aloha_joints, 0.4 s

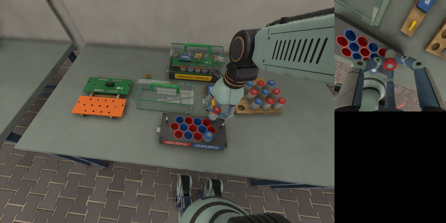R joints -12 -7 120 -3 56 102, 328 64 988, 0 -1 -100, 2 -100 1, 26, tips 0 -21 146, 18 10 146, -19 11 146. Torso joints 184. Base. Camera 44 218 1417, 50 6 -86, 12 -99 0
[-0.205, -0.119, 2.094, -0.057, 0.982, 1.780, 0.18, 0.000, -0.021, 0.146, 0.018, 0.010, 0.146, -0.019, 0.011, 0.146, 0.184, 0.000, 0.000, 0.000]

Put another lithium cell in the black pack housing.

[-0.265, -0.137, 2.145, -0.059, 0.959, 1.860, 0.08, 0.000, -0.006, 0.139, -0.001, 0.000, 0.136, -0.001, 0.000, 0.136, 0.184, 0.000, 0.000, 0.000]
